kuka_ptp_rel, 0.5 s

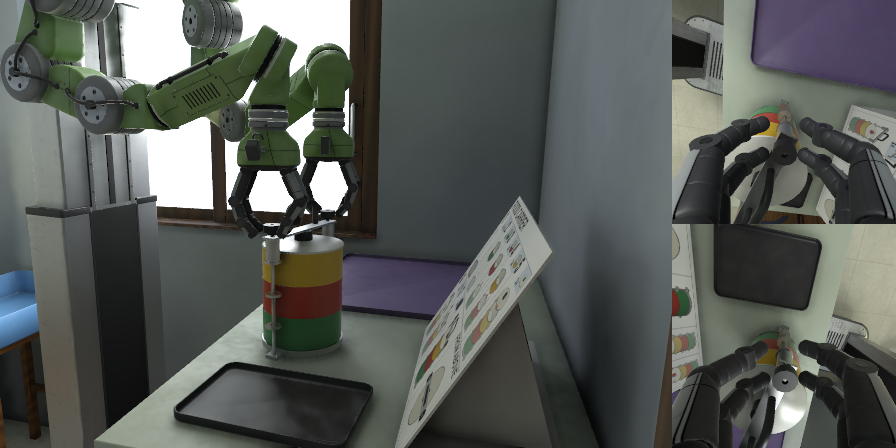R joints -1 -28 87 50 125 141 -70, 465 -191 227, 0 0 -100, -96 -29 0, 30, tips 19 -23 146, 18 23 147, -18 23 147, -18 -23 146. L joints -26 -7 66 55 119 149 -19, 475 6 228, 0 0 -100, 96 28 0, 29, tips 18 23 146, 18 -22 146, -18 -23 146, -18 23 147. Torso joints 830. Base. Camera 878 -874 384, -40 90 -19, 91 40 1

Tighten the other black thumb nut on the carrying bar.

R: PTP_REL {A1 -0.51, A2 3.02, A3 -2.88, A4 0.53, A5 -1.00, A6 1.68, A7 -27.75}
R: GRIP(5.5)
R: SET_thumb({thumb_x 0.0, thumb_y 9.1, thumb_z -2.6})
R: SET_index({index_x 0.0, index_y -14.1, index_z -4.7})
R: SET_middle({middle_x 0.0, middle_y -13.1, middle_z -4.0})
R: SET_ring({ring_x 0.0, ring_y 13.1, ring_z -4.2})
L: PTP_REL {A1 -1.00, A2 -1.57, A3 1.88, A4 -0.57, A5 0.50, A6 -0.73, A7 28.94}
L: GRIP(10.7)
L: SET_thumb({thumb_x 0.0, thumb_y -8.5, thumb_z -1.9})
L: SET_index({index_x 0.0, index_y 11.2, index_z -3.2})
L: SET_middle({middle_x 0.0, middle_y 12.0, middle_z -3.8})
L: SET_ring({ring_x 0.0, ring_y -12.4, ring_z -3.9})
